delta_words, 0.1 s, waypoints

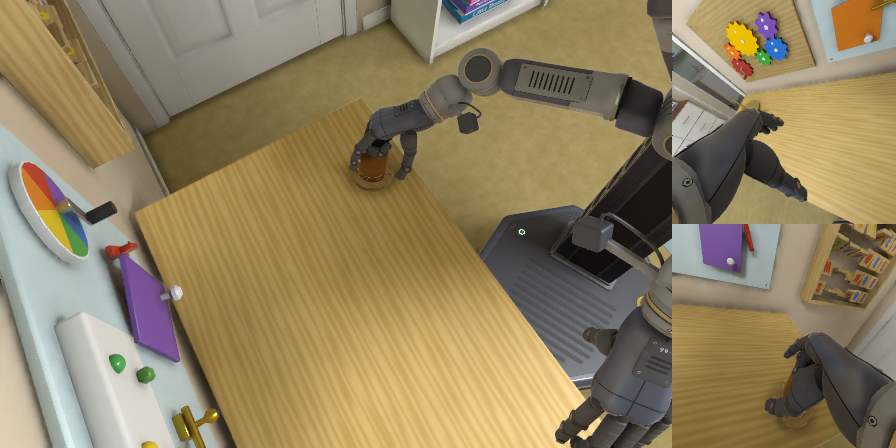R 24 809 473, -28 88 -39, -96 -26 10, 49, tips 15 3 124, 15 90 126, 6 43 74, -11 42 65, -22 39 60. L 231 608 74, -8 100 2, 38 1 92, 96, tips 15 12 123, 21 -106 124, 4 -106 125, -13 -107 122, -28 -104 102. Camera 898, -6 91 41, 100 6 0

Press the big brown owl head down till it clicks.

R right 6 down 21 near 4 tipnear 3 tipright 2 open 1t500499500i500501500m500500500r501499502l500500500 L left 2 away 1 tipaway 0
